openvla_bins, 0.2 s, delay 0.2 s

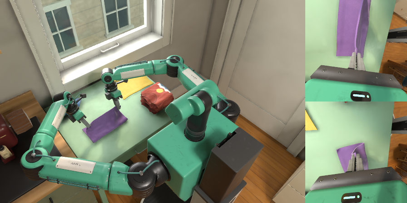R -204 32 1416, 19 82 54, 62 32 -72, 3. L -358 129 1323, 42 67 62, 59 31 -74, 3. Base. Camera 1912, 1 -67 -74

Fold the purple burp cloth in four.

120 130 143 113 136 122 0 121 129 143 112 138 121 0 128 128 128
